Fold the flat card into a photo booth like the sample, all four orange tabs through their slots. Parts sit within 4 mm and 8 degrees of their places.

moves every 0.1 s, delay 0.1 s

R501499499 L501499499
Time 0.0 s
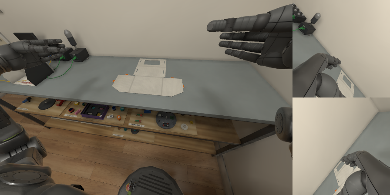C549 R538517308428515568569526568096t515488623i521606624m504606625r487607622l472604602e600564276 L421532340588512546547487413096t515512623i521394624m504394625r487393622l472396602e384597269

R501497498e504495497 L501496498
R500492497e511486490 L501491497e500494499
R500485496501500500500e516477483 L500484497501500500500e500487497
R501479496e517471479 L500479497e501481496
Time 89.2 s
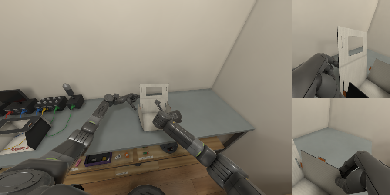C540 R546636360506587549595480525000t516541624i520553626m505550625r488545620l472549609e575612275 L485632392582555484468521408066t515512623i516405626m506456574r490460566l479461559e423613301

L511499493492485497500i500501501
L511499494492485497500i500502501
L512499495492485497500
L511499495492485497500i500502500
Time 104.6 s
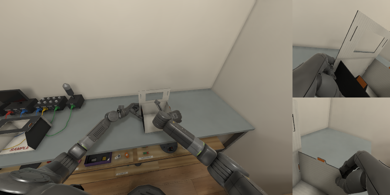C540 R546636360507587549595479525000t515541624i520553626m504551624r488545621l472549609e575611276 L492638375588548504497513401067t515512623i515403626m506457575r490460566l479461559e412622281

Lm500501500
Li499500500
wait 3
Li501501500
hold
Li501500500
L502499500m500500499
R500505499500500500500 L499491501498501501500
R499505499500500499500 L493477503495501502500i500501500
L490466504492500502500i499500500
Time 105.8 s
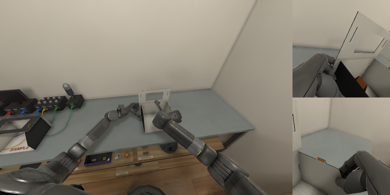C540 R546636360507587549594478525000t515541624i520553626m504551624r488545621l472549609e575611276 L491634376587549502496510401067t515512623i516403626m506457574r490460566l479461559e411620282

L491462504490500502500i499494499
L495459502491501502500i500492498
L498454501494502502500
L501453500497502502500i500498499
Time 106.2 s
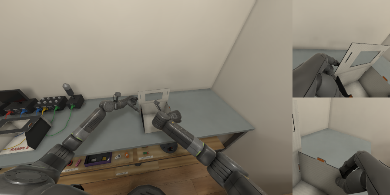C540 R546636360508587549594478525000t515541624i520553626m504551624r488545621l472549609e575611276 L488618376586551495495498400070t515512623i515398625m506457574r490460566l479461559e407613289

L502450500498502502500i500496499
L502457499498502502500
Ri501489495m501494497r501498499 L502466498498502502500
L503481493498503502500
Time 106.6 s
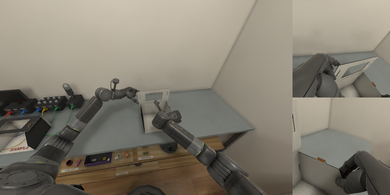C540 R546636360508587549594478525000t515541624i520553626m504551624r488545621l472549609e575611276 L488602376584553492493495400071t515512623i515396624m506457574r490460566l479461559e405607296

L503491484498504503500
L504499475498505505500
Ri498490496 L504502469499506505500
L505505468499506505500
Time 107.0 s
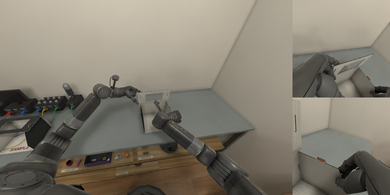C540 R546636360507587549594478525000t515540624i522553625m505551624r488545621l472549609e575611276 L489600367581557485487492401071t515512623i515395624m506457574r490460566l479461559e402605295

L506507470499505506500
L506511474500505507500
L506515476500505506500
L505514483500504505500
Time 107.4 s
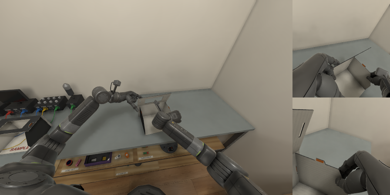C540 R546636360507587549594478525000t515540624i521553625m505551625r488546621l472549609e575611276 L491604356575564480482491402072t515512623i516394624m506457574r490460566l479461559e399605292

L503507491
Li499501500
hold
hold
